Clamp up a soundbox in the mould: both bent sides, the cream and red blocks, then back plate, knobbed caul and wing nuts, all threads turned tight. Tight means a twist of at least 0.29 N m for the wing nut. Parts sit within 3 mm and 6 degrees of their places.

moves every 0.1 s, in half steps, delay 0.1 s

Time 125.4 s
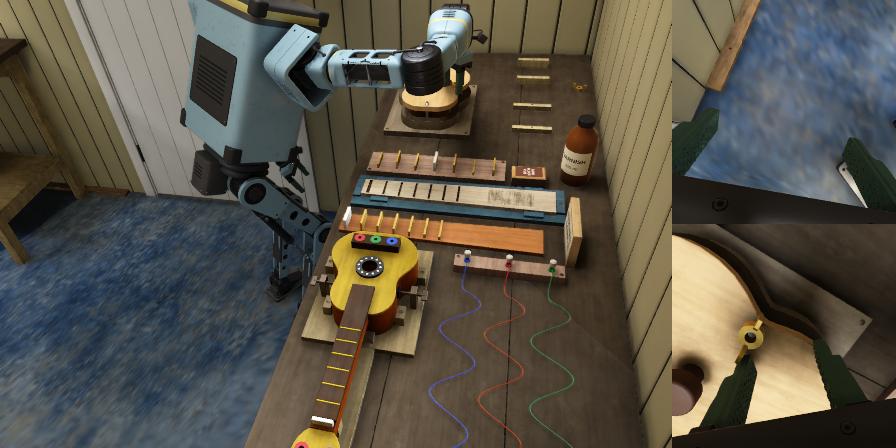C541 R568709626500600499549499413051e537654556 L432867732554584493487500401110e392749711

R543500535502470501500
R548500526500468500500
R544500514501468498500
R540500498501470498500
R536500483500470500500
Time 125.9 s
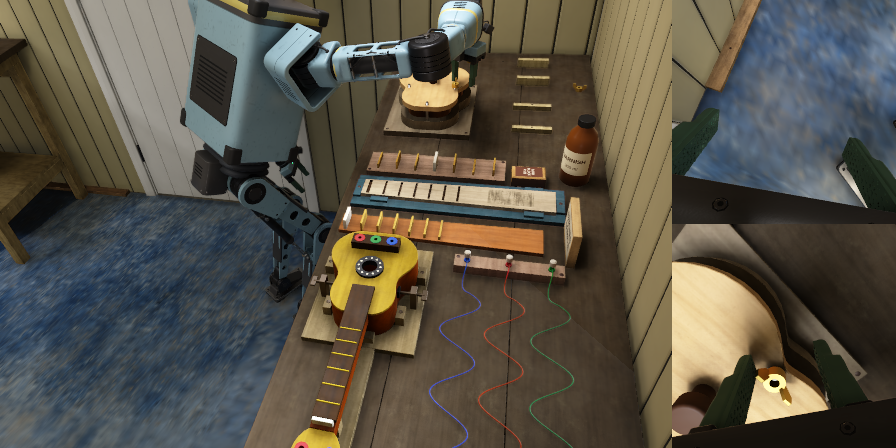C541 R578709634500600499573499431051e542652566 L432868732554584493487500401110e392749711

R527500475500470500500e496498494
R514500469501470498500
R499500464501468498500
R484502462500468500500
R476502470500470500500
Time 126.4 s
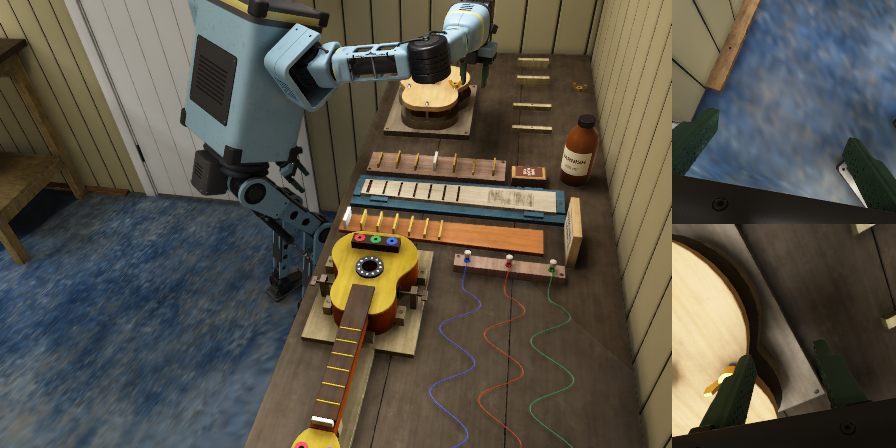C541 R583709628501600500589499455051e541653563 L432868732554584493487500401110e392749710

R470500484500470500500
R467498500498468499500
R466500513497468501500
R469500525499470502500
R475500537500470500500
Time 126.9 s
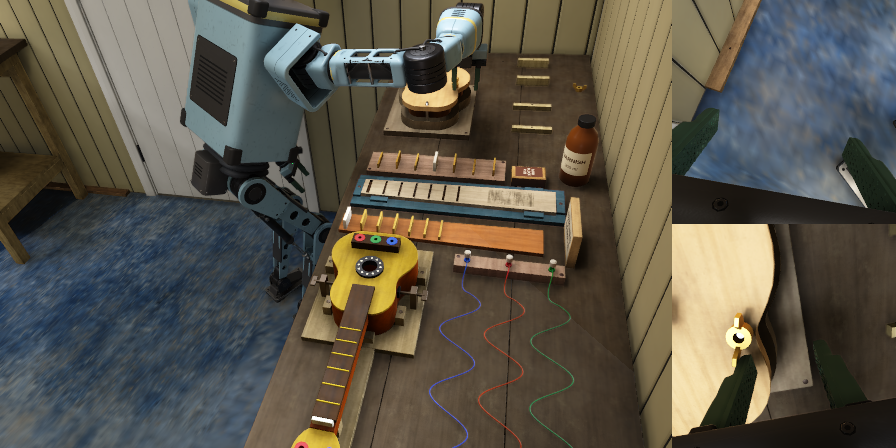C541 R576710625501600499598499482051e538655557 L432867732554584493487500401110e392749710

R487500549500468500500
R496500557499468502500e521480547
R508500554502470501500
R517500545502470501500
R526502529500470500500
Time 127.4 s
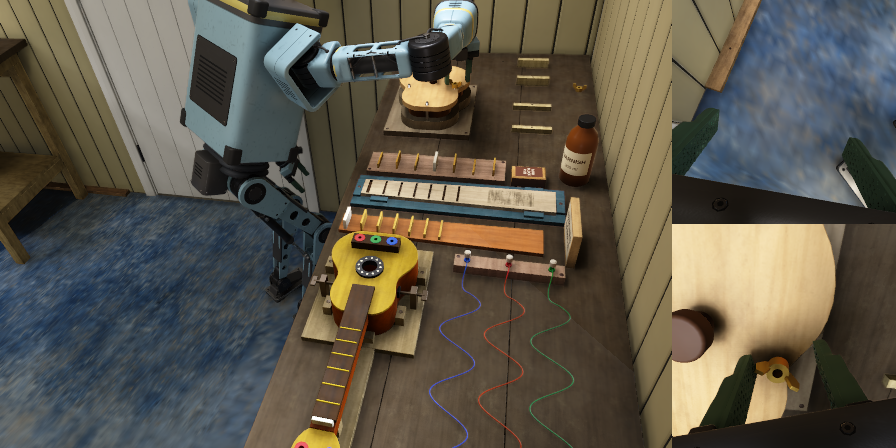C541 R573710637500600499599500511051e542652566 L432867732554584493487500401110e392749711

R535500520500470500500
R536500508500470500500
R531500494501470498500
R526500477501470498500
R521500463500468500500
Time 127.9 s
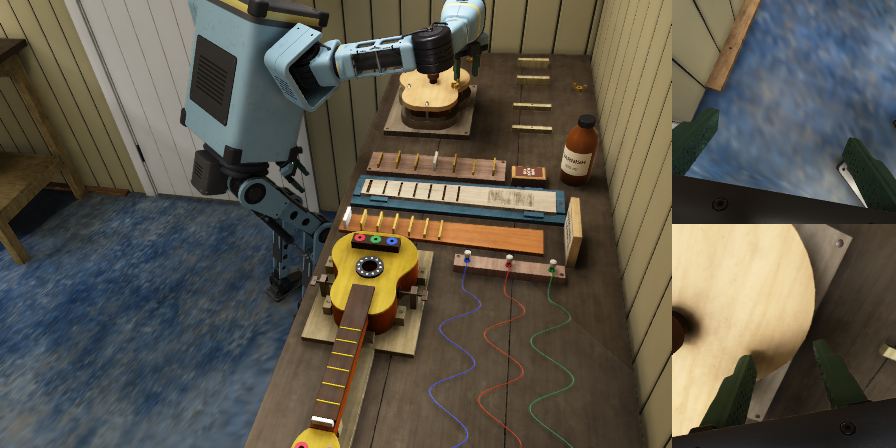C541 R581710642500600499592500539051e545651573 L432868732554584493487500401110e392749711

R511500461500468500500
R498502466500470500500
R481502474500470500500
R472500480500470500500e486500472
R479500488500482500500
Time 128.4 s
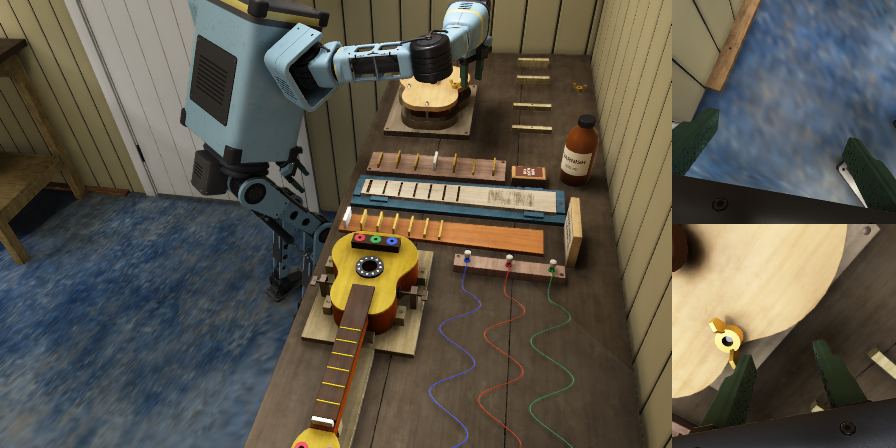C541 R582710633500600500577500564051e543654566 L432867732554584493487500401110e392749711

hold
hold
hold
hold
R479500502500492500500
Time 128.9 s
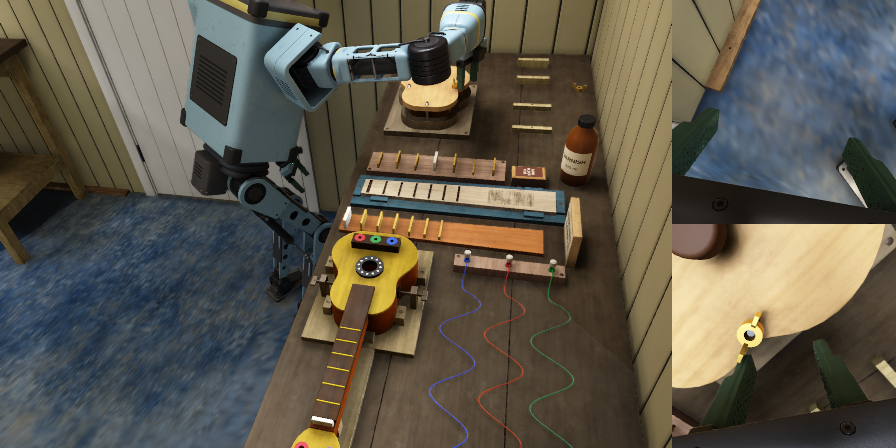C541 R579710632500600500572500570051e542653564 L432867732554584493487500401110e392749711

R462500507500484500500
R454500519500480500500
R455500532500482500500
R464500541499482502500
R481500542499482502500
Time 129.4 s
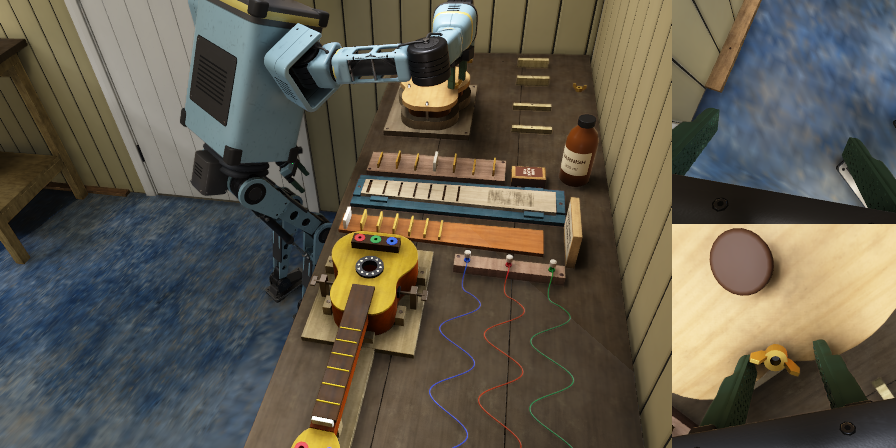C541 R571710635501600500562500578051e541653563 L432867732554584493487500401110e392749711

R501500542500482500500
R513500539500482500500
R524500529500482500500e509490533
R535500516500480500500e507492523
R542500499501480498500e503500512
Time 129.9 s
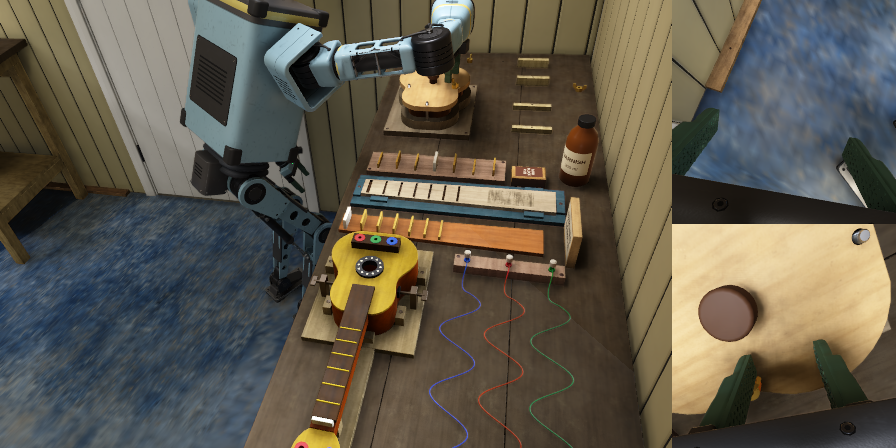C541 R571710645500600499548501588051e545651573 L432867732554584493487500401110e391749710

R544500485500482500500e500504500
R535502472500482500500e497504488
R519502467500482500500
R503502464500482500500
R489500462500480500500
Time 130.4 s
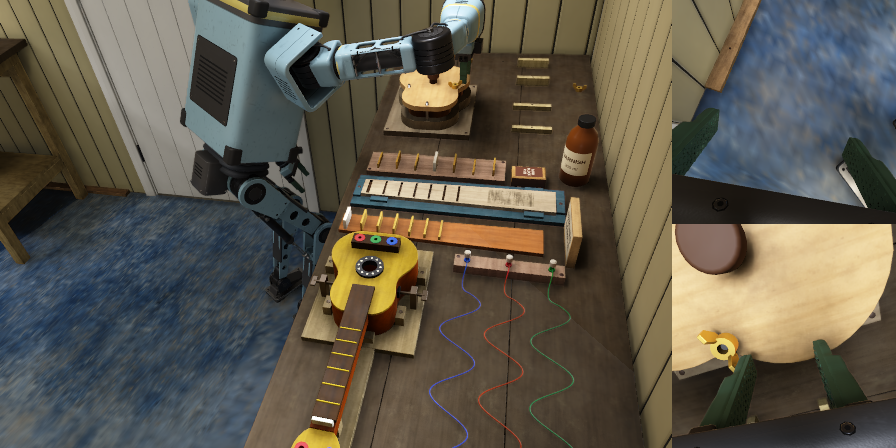C541 R580710641500600499532501595051e545652572 L432867732554584493487500401110e391749710

R475500467500480500500
R462500476500482500500
R451500493500482500500
R443500505500482500500
R449500516500482500500
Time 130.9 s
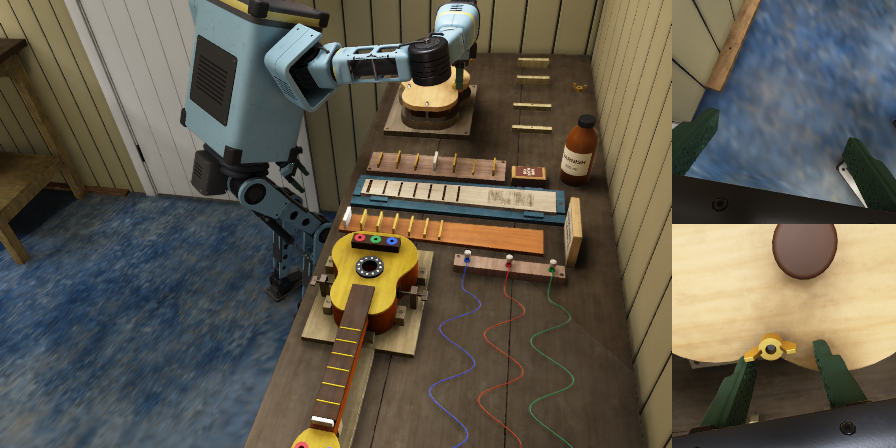C541 R572710634500600500515500599051e541654563 L432867732554584493487500401110e391749710

R462500525500482500500
R478502534499482502500
R491502540499482502500e513486534
R507500538500482500500
R521498531500480500500
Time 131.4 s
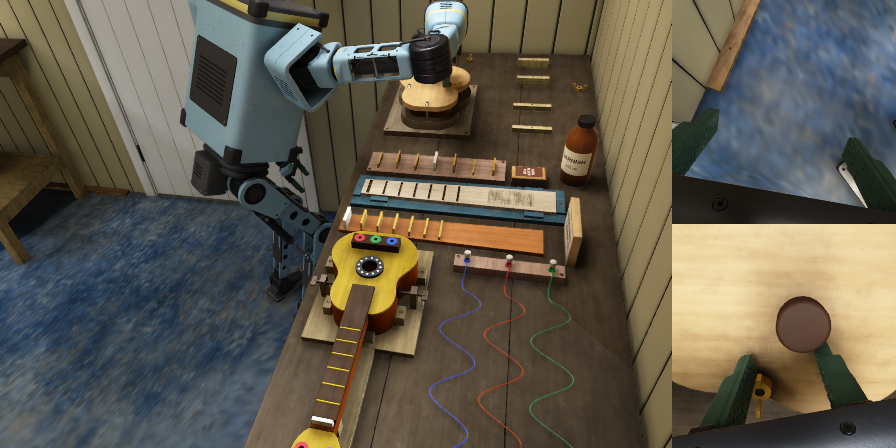C541 R564711641500600499498501600051e543653567 L432867732554584493487500401110e391749710

R534500522500480500500
R545500512500482500500
R544500496501482498500
R536500483501482498500
R523500469
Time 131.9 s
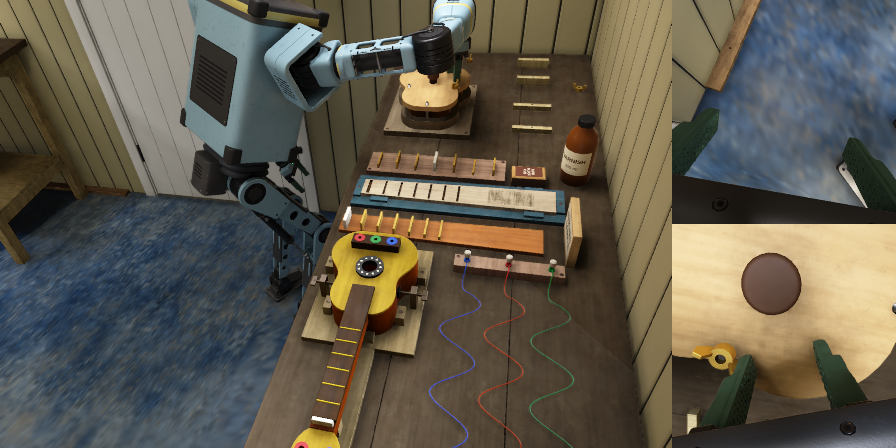C541 R572710646500600499480501598051e545652574 L432868732554584493487500401110e391749710

R512500459500496500500
R492502455
R475502458
R478500466
R492500474500502500500
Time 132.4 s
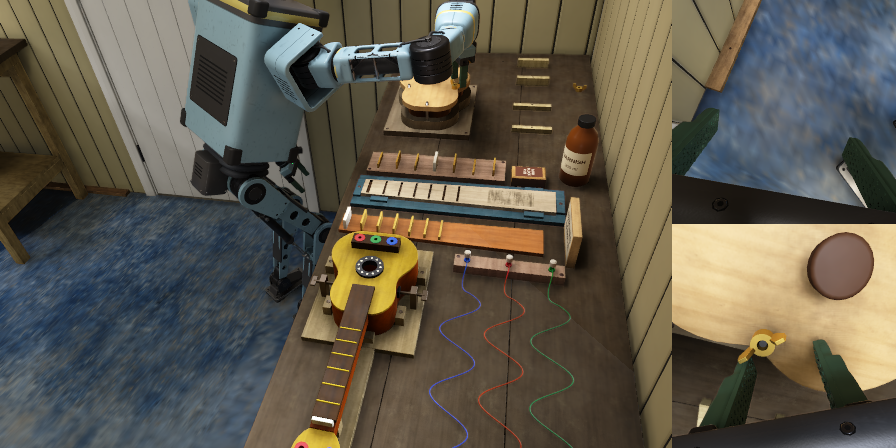C541 R573711636501600499475501597051e542654565 L432867732554584493487500401110e391749710

R495500487500506500500
R491500496499508502500
R493500501499506502500
R497500501
hold
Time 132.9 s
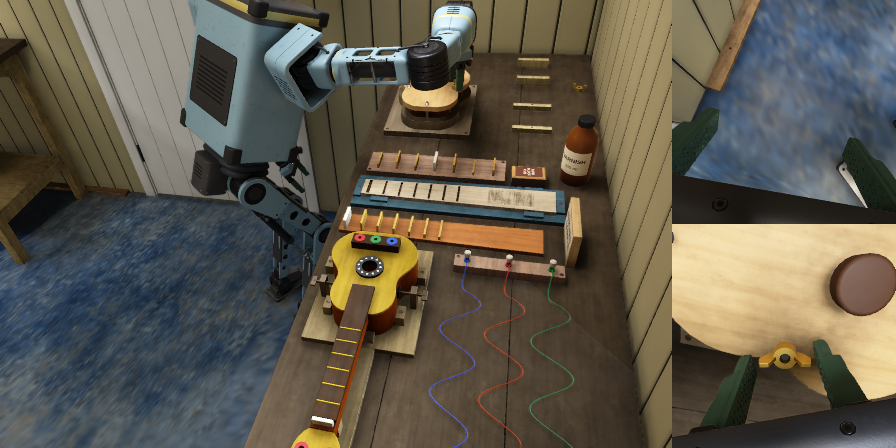C541 R571710633500600499480501598051e541655562 L432867732554584493487500401110e391749710

hold
R500500500500500500480
hold
hold
hold
R500500500500522500500e498492499
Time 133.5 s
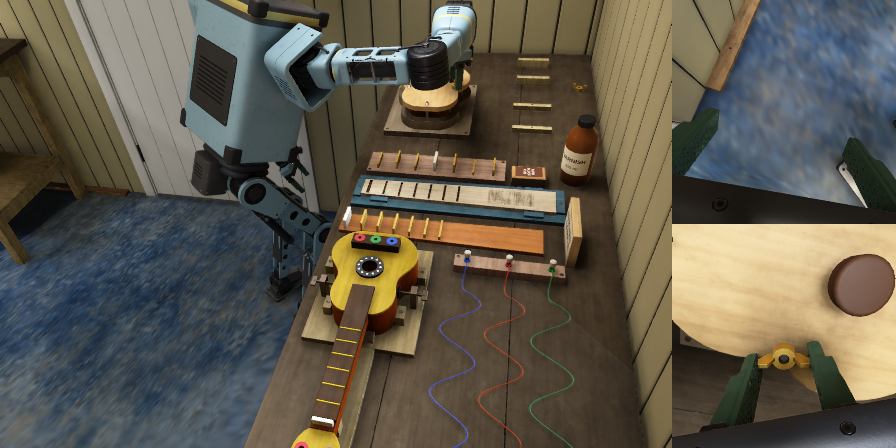C541 R571711633500600499480501598041e541655562 L432867732554584493487500401110e391749710

R500500500500562500500
R500500500500590500500
R500500500500600500500
R500500500500600500500e498494499
R500500500500600500500
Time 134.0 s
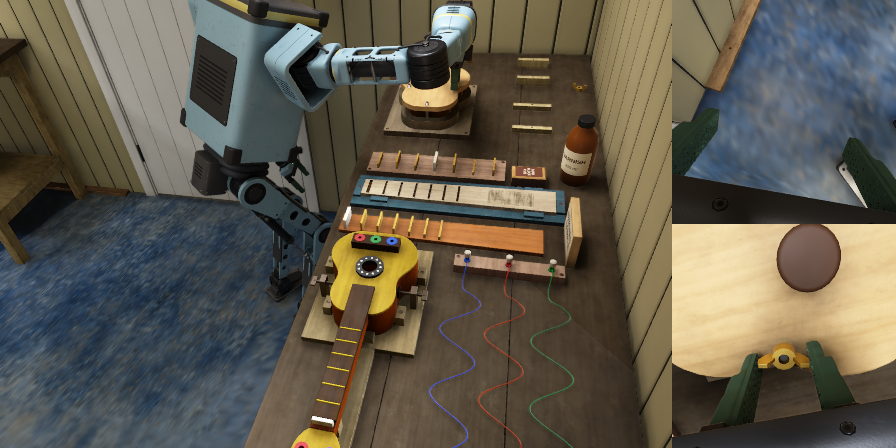C541 R571711633500600499536500593040e541655562 L432867732554584493487500401110e391749710

R500500500500602500500
R500500500500600500500
R500500500500600500500e499496502
R500500500500602500500
R500500500500578500500
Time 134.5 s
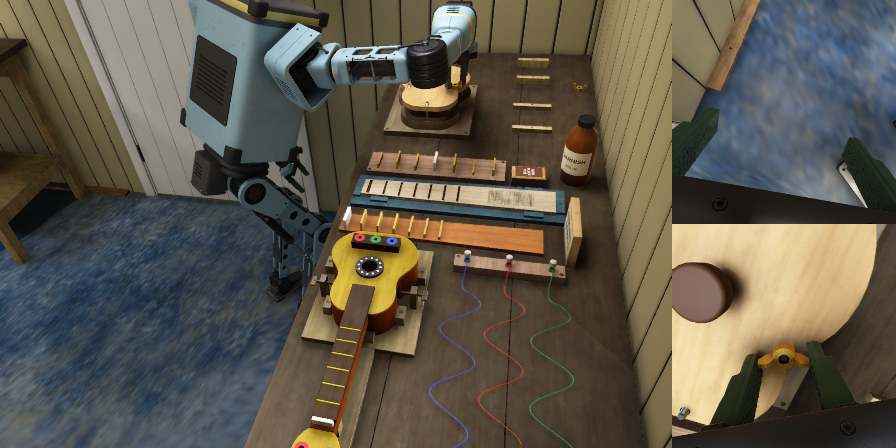C541 R571711633500600500596500527040e540654561 L432867732554584493487500401110e391749710

R500500500500540500500
hold
hold
R500500500500538500500
R500500500500576500500e499494502
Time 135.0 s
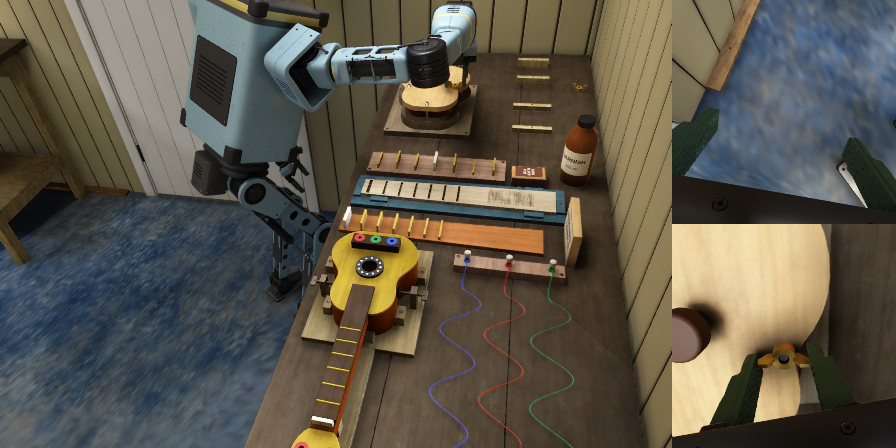C541 R571711633500600500600500491040e540654561 L432867732554584493487500401110e391749710

R500500500500592500500
R500500500500588500500
R500500500500556500500
R500500500500522500500
hold
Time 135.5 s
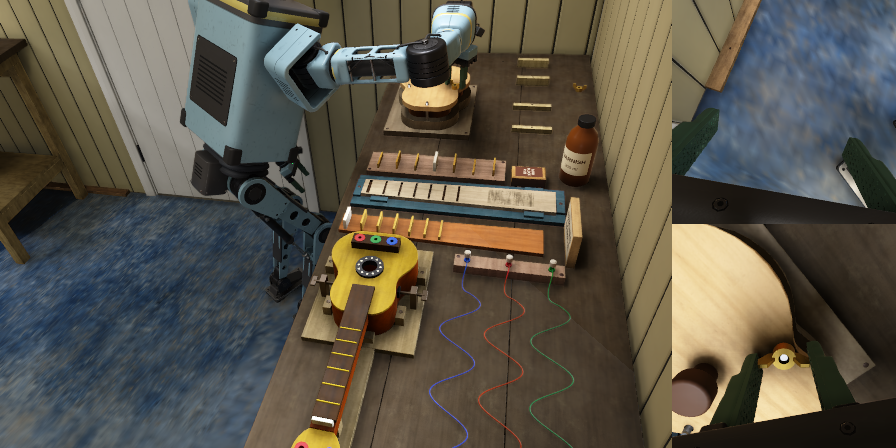C541 R571711633500600500572500431040e540653561 L432867732554584493487500401110e391749710

hold
R500500500500540500500
R500502500500578500500e499492502
R500502500500594500500
R500502500500592500500
